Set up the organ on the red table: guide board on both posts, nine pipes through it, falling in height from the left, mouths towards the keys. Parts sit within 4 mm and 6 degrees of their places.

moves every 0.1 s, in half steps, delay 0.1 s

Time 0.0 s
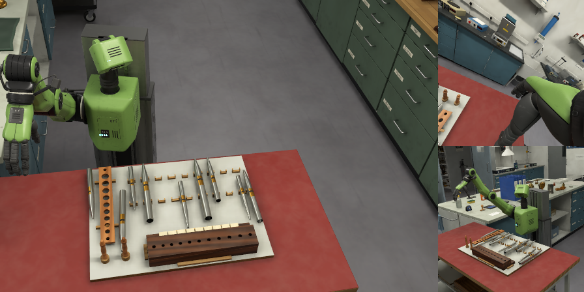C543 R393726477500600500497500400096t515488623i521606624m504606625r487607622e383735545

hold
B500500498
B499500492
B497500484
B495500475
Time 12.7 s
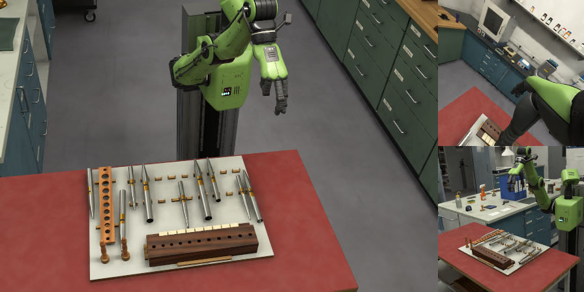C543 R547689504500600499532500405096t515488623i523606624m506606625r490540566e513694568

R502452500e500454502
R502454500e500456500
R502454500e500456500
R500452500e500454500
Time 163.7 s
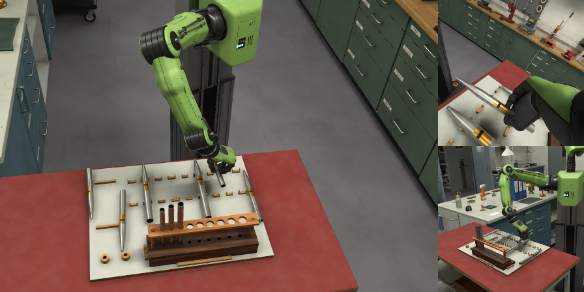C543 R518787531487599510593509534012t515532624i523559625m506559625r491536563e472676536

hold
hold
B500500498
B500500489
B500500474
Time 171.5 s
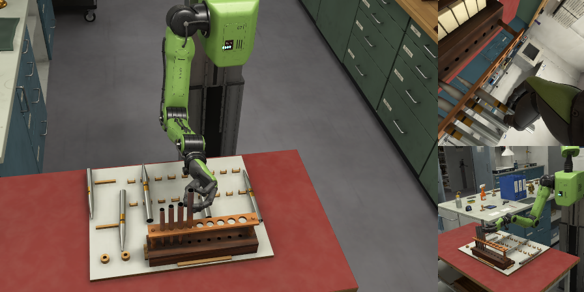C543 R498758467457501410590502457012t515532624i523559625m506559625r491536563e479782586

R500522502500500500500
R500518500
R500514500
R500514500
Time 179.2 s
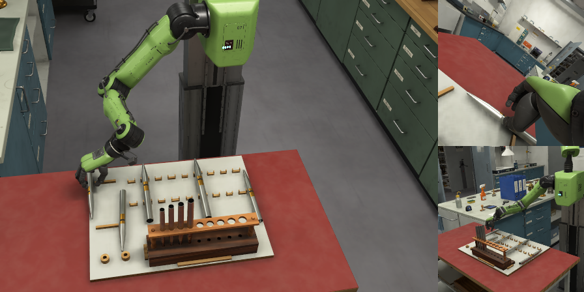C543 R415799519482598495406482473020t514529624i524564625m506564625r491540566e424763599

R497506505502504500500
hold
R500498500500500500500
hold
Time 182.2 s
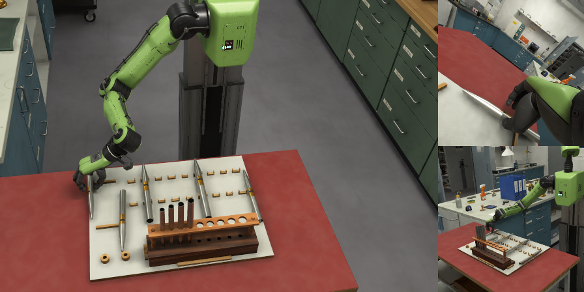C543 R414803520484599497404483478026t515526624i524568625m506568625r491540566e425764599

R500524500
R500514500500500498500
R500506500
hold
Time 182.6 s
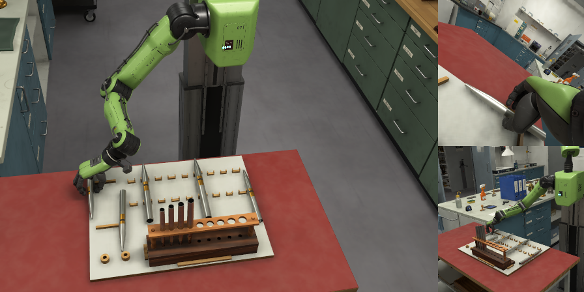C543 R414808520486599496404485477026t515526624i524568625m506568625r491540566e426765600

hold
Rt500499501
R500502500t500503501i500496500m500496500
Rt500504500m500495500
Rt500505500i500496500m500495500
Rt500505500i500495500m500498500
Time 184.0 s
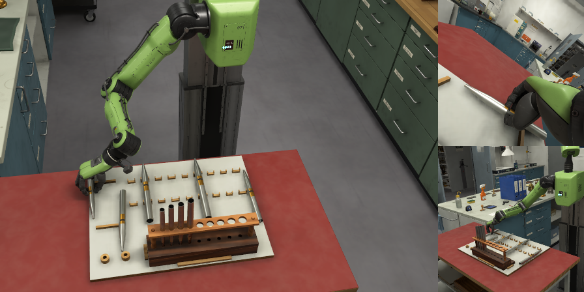C543 R414808520486599496404486477013t515533624i524561625m507561625r490540563e427765600

Rr500500497
Rr500500497
hold
Rr500498502
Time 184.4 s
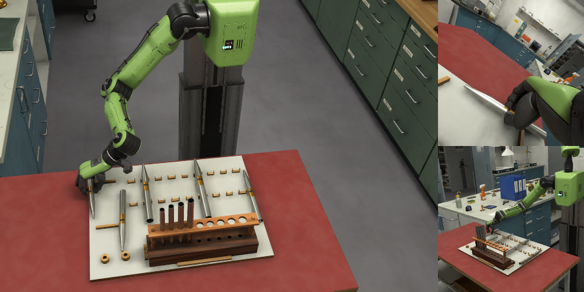C543 R414808520486599496404485477013t515533624i524560625m507561624r490540559e426765600

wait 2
Rr500498502
Rr500498502
Rr500498502
hold
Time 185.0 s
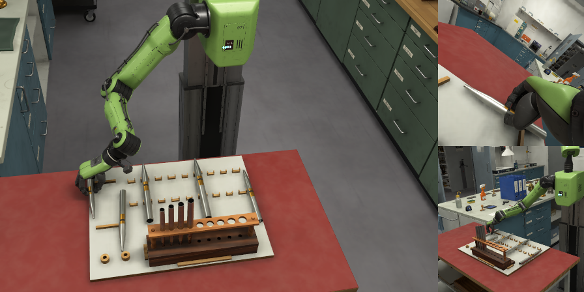C543 R414808520486599496404485477013t515533624i524560625m507561624r490537563e426765600

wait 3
R498494500
R498482500500502502500
R500468500499504504500
R502458500499504504500
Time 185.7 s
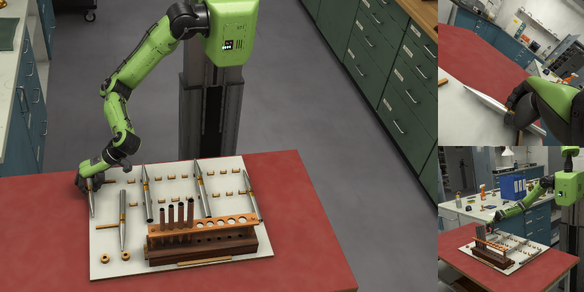C543 R414806520485599496404485478013t514533624i524560625m507561624r490536563e426765600

R502458500501504504500
R502466500501504504500
R500480500
R500492500
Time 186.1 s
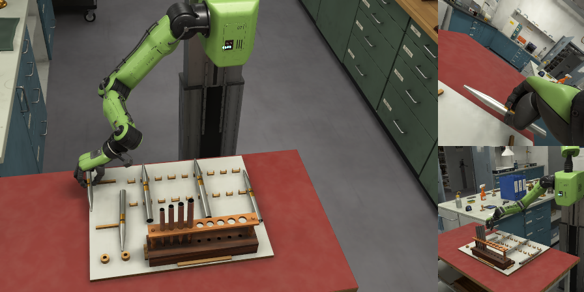C543 R414798520482598497404482480013t514533624i524560625m507561624r490536563e425763598

hold
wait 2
R500490500e500490500
R500474500e500474500
R500460500e500462500
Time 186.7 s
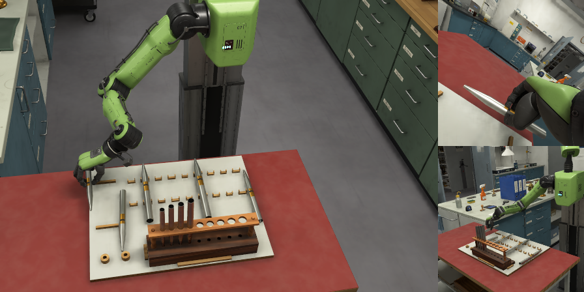C543 R414797520482598497404482481013t514533624i524560625m507561624r490536563e425762597

R500458502e500458500
R500468502e500466502
hold
R500498500
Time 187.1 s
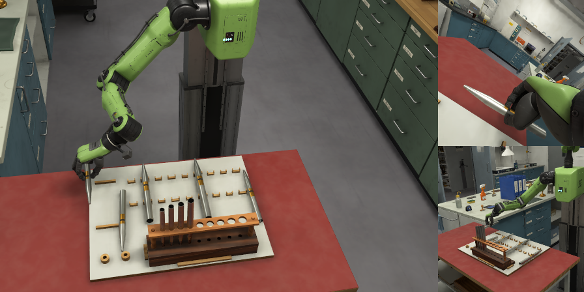C543 R414789520482598497404482481013t514533624i524560625m507561624r490536563e425754597

hold
hold
hold
R507496494502492500500
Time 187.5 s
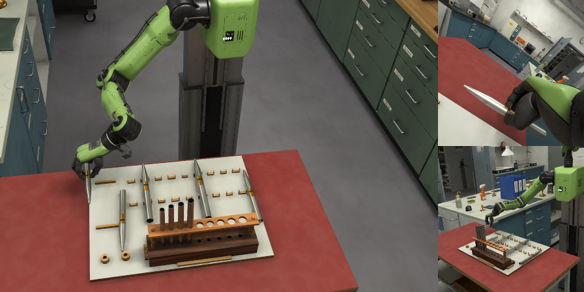C543 R414789520482598497404482481013t514533624i524560625m507561624r490536563e425754597

R514494488504484499500
R522490480504476501500
R529488476506468500500
R532488473507464502500
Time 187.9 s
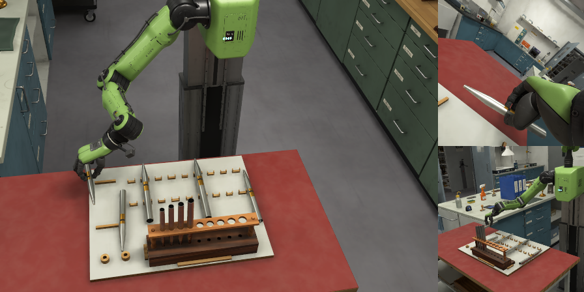C543 R416788517482598497406482470013t514533624i524560625m507561624r490536563e425754597

R534486473505464503500
R536486472503464503500
R537486474503464505500
R537486474503464505500
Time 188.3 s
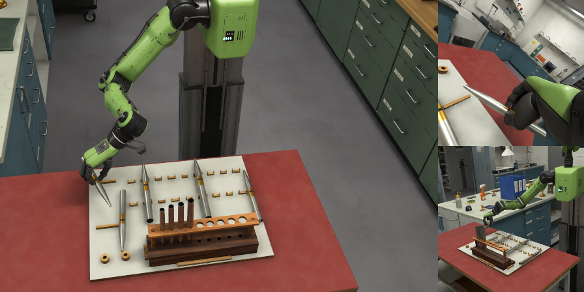C543 R423785512481598496418482446013t514533624i524560625m507561624r490536563e427755596

R537484474504464507500
R539486475504464507500
R540486477502464510500
R540486477502464510500
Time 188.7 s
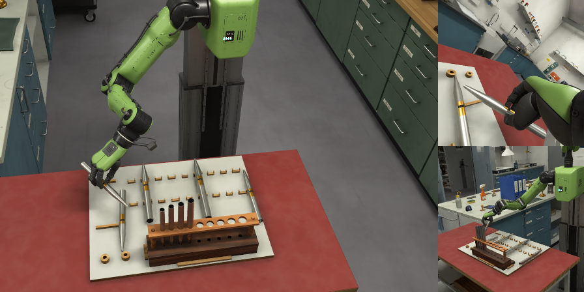C543 R430782506477597494436481426013t514533624i524560625m507561624r490536563e429757595

R538486478501464510500
R540486477501464512500
R540484477501464512500
R542484479499466513500
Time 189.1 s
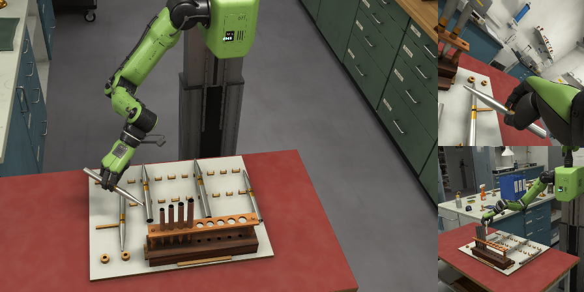C543 R438779501472595489459477411013t514533624i524560625m507561624r490536563e432759594

R542484479497466513500
R541482481498466515500
R543482481498466517500
R544482480496466516500
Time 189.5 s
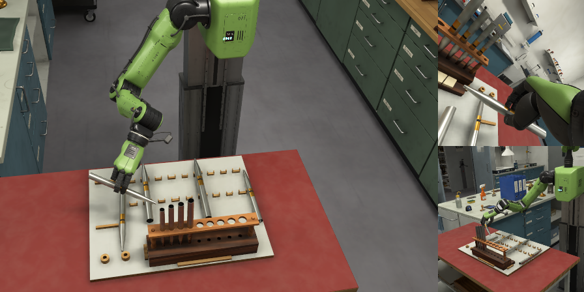C543 R446775496466592480485474405013t514533624i524560625m507561624r490536563e436761593

R547482482494468516500
R545480484494468518500
R548480486492468518500
R548480486490468519500
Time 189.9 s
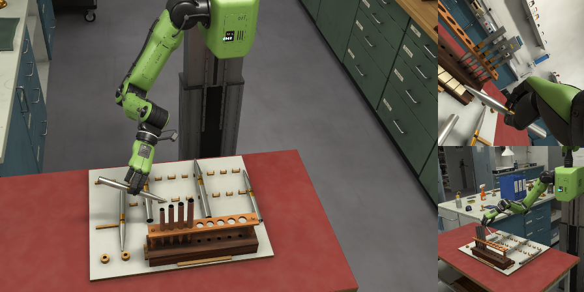C543 R454771492461587470509471405013t514533624i524560625m507561624r490536563e441764591

R550478487490470519500
R550478487488470519500
R553478488488472519500
R553476490487472520500
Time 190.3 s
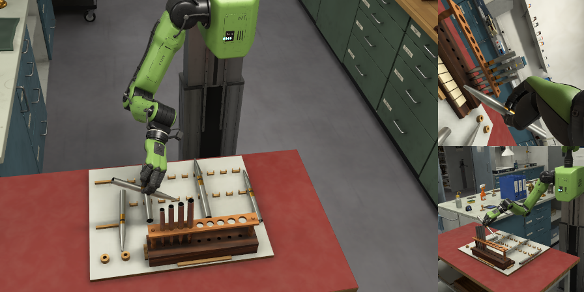C543 R465766488457577453537468413013t514533624i524560625m507561624r490536563e447767591

R553474490485472520500
R554476492485474522500
R554476492483476523500
R554476492483476523500
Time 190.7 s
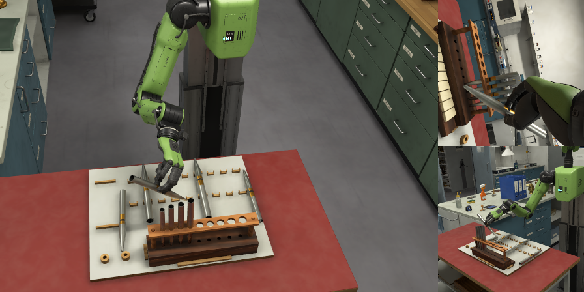C543 R476760485457565437558467426013t514533624i524560625m507561624r490536563e455770591

R552476493481478523500
R549476491480480526500
R549476491480482526500
R549478489480484526500
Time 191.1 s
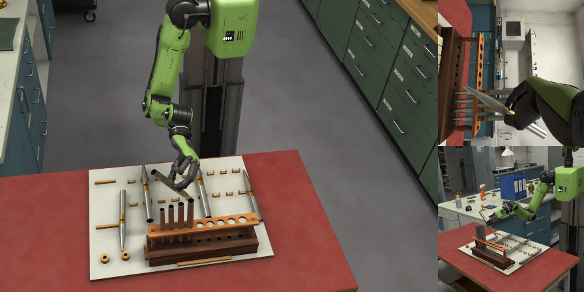C543 R487754483458547423575470441013t514533624i524560625m507561624r490536563e464773591

R546480488480486528500
R544484485478488528500
R543484483478490528500
R540488479481492530500
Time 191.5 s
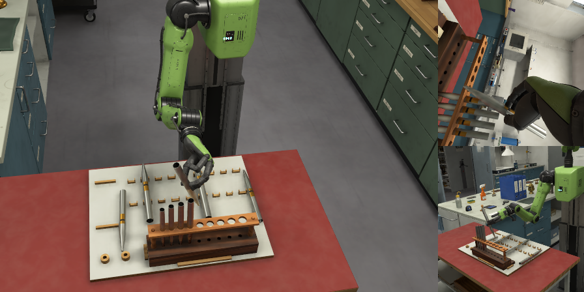C543 R496750480459529414585478452013t514533624i524560625m507561624r490536563e474775591

R537492476480494528500
R530500474484496525500
R522506474487498520500
R512510474491500515500
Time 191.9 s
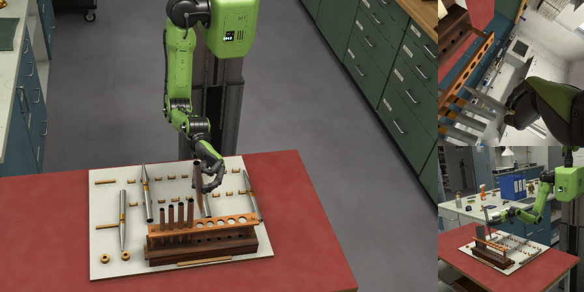C543 R503747475459508409590489459013t514533624i524560625m507561624r490536563e482775590

R505514478496500507500
R500508485
R500504494
R500500500500500500500
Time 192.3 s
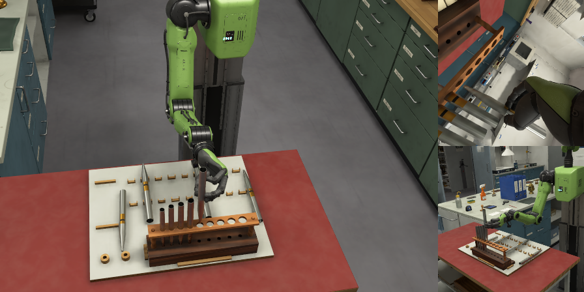C543 R505749469459499409591495460013t514533624i524560625m507561624r490536563e484774588

hold
hold
hold
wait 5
R502506500
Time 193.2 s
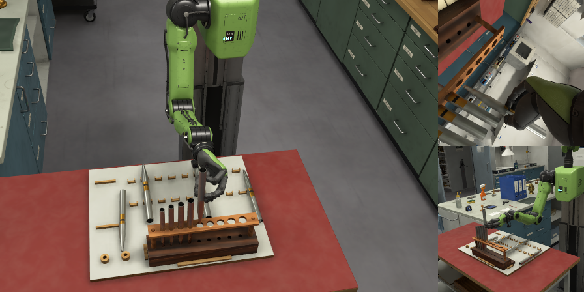C543 R505749469459499409591495460013t514533624i524560625m507561624r490536563e484774588

R500516502502500501500
R500524502
R500528502
R500532500
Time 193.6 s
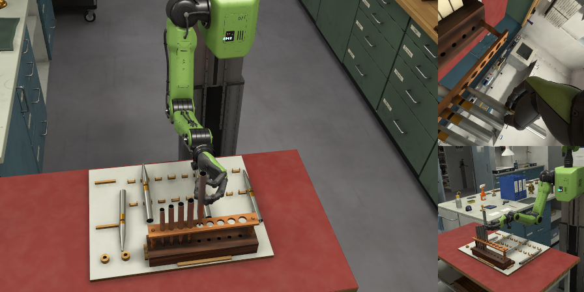C543 R505753469460500409591496460013t514533624i524560625m507561624r490536563e484774589

R500536500
R500538500
R500540502
R502540501500500500500
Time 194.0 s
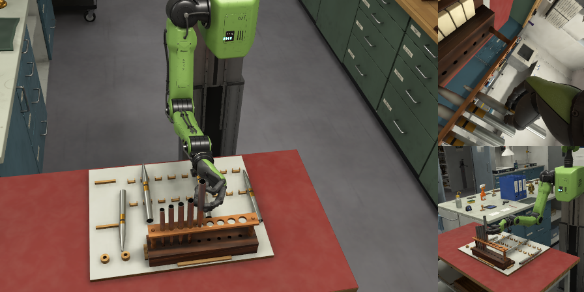C543 R505759469460500408591496460013t514533624i524560625m507561624r490536563e484775591

R502538500
R500532500
R500526500500500500500
R500520500
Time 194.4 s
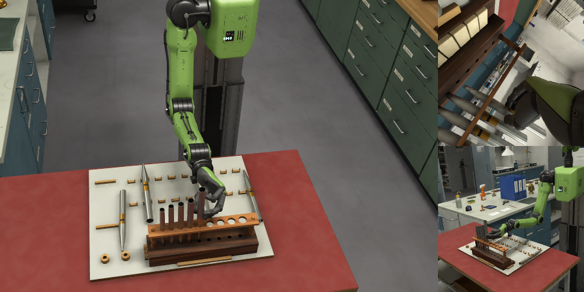C543 R505767469460500408592496460013t514533624i524560625m507561624r490536563e484776592

R500516500
R500516502
R500516502
R500514500
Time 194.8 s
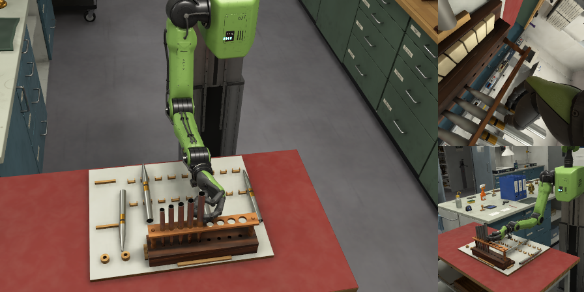C543 R505772469460500408592496460013t514533624i524560625m507561624r490536563e484776593

R500512500
R500510500
R502506500
R502504500
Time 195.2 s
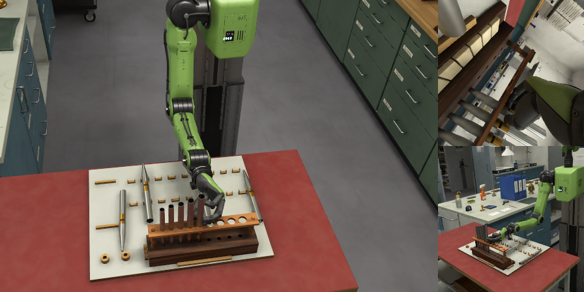C543 R505774469460500408592496460013t514533624i524560625m507561624r490536563e484776593

R500502500
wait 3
R500502500500500500500t502519494i498491497m499492497r500499502
Rt501507498i499497499m500497499r500499501
Rt500499500i500501500m500501500r500500499
Rt500498500i500502500m500502500r500501499
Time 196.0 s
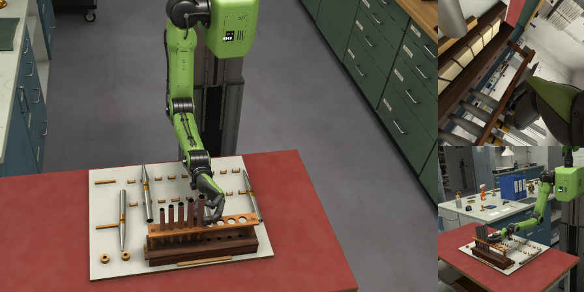C543 R505775469460500408592496460014t514532624i524561625m507561625r490535565e484776593

Rt500497500i500503500m500503500
hold
hold
Rt501499500i500501500r500502501
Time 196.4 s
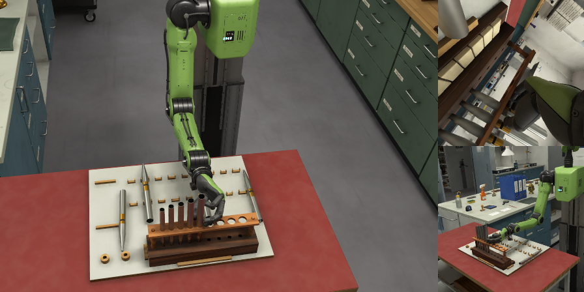C543 R505775469460500408592496460020t513529624i524564625m507565625r490536564e484776593

Rr500503502
R502498500r500503502
R502496501t501500500m499500500
R503494505
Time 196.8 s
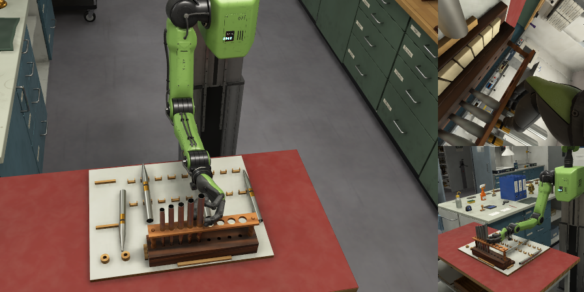C543 R505775469460500408592496460021t514528624i524565625m507565625r490539565e484776593

R504492509r500501500
R508490515
R510488522500498500500
R512486530
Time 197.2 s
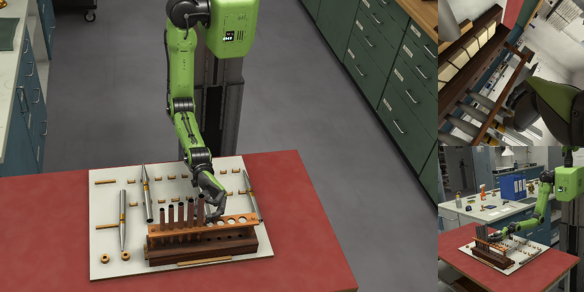C543 R506773471461500408592496461021t515528624i524565625m506565625r490540566e484777595

R515486533
R512488532
R511490526
R506494515500500500500
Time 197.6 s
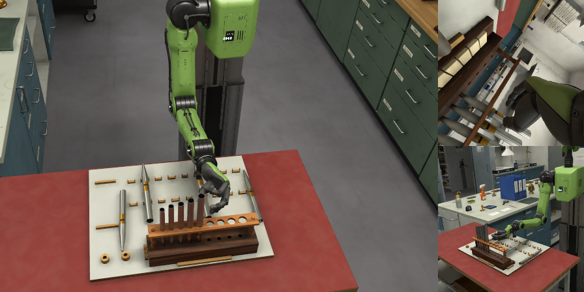C543 R509770477462500408592496462021t515528624i524565625m506565625r490540566e486779600

hold
hold
hold
hold
hold
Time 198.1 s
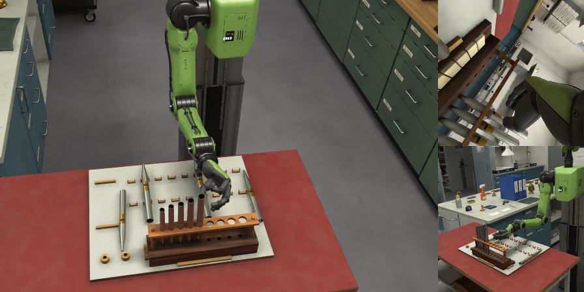C543 R510770479462500408592496462021t515528624i524565625m506565625r490540566e487779602

R500490500e500488500
R500474500e500472500
R500458500e500460500
R500450500e500456498
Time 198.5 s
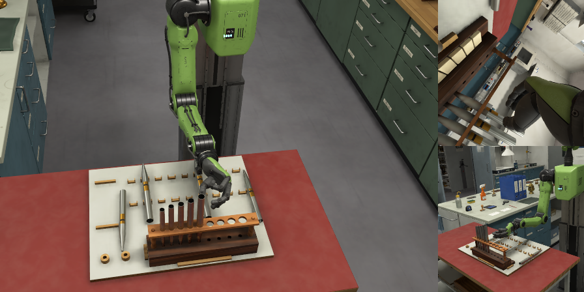C543 R510766479462500408592496462021t515528624i524565625m506565625r490540566e487777602

R500448500e500456498
R500452500e500456500
R500458500e500456500
R500468500e500458502
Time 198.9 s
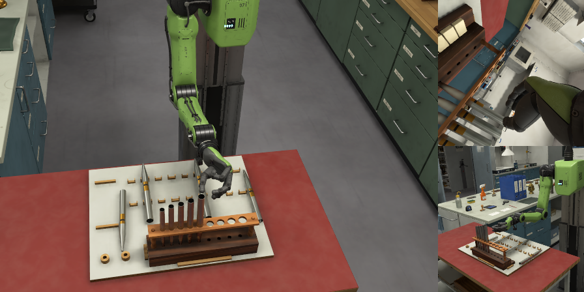C543 R510755479462500408592496462021t515528624i524565625m506565625r490540566e487767602

R500484500e500472502
hold
hold
hold
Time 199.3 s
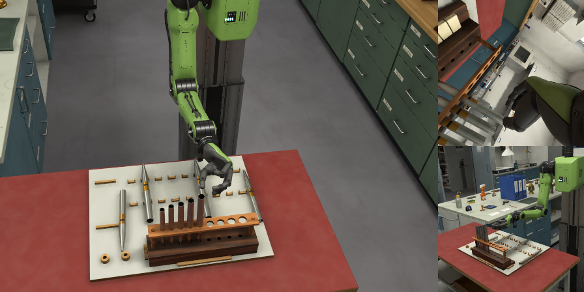C543 R510752479462500408592496462021t515528624i524565625m506565625r490540566e487761602

hold
hold
B500500506
B500500520
R504500499 B500500537
